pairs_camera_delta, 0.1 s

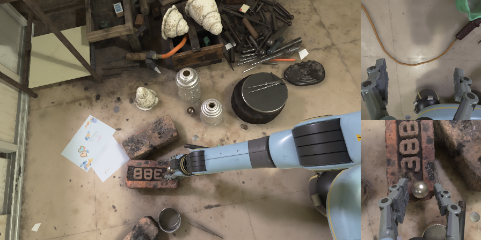R -35 186 835, -42 28 87, 5 -94 33, 47. L 142 640 381, 14 33 93, -18 -92 35, 104. Camera 931, -11 -34 -94

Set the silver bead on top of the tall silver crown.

R: position x=+0 y=+0 z=+1 grip=-24 | L: position x=+0 y=+0 z=+0
